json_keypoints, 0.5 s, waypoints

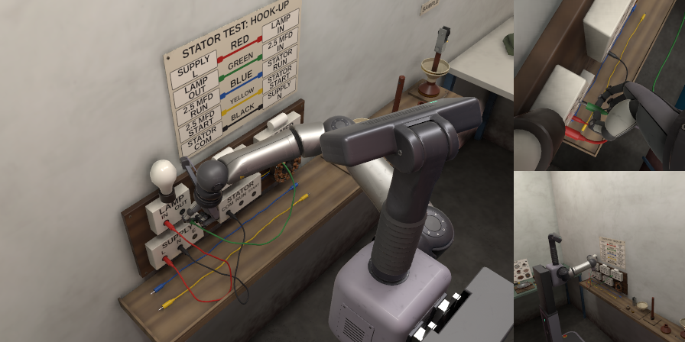R 545 64 208, 39 62 -69, -11 -71 -70, 1, tips 13 30 90, 18 48 92, 6 38 52, -9 36 46. Base. Camera -167 515 1181, 52 -50 -70, -70 -71 -1
{"arm": {"points": [498.5, -9.5, 290.5, 546.1, 71.8, 215.5, 543.8, 57.1, 200.9], "thumb": [12.7, 29.5, 89.9], "index": [17.6, 48.1, 91.8], "middle": [5.7, 37.8, 52.5], "ring": [-8.9, 36.3, 46.5]}, "base": [0.0, 0.0, 0.000]}

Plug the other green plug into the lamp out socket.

{"arm": {"points": [500.3, -9.5, 290.4, 548.0, 71.5, 215.2, 545.7, 57.4, 201.2], "thumb": [16.4, 47.1, 79.5], "index": [18.9, 31.1, 79.7], "middle": [5.7, 37.3, 53.1], "ring": [-8.9, 36.3, 46.4]}, "base": [0.1, 0.0, 0.000]}
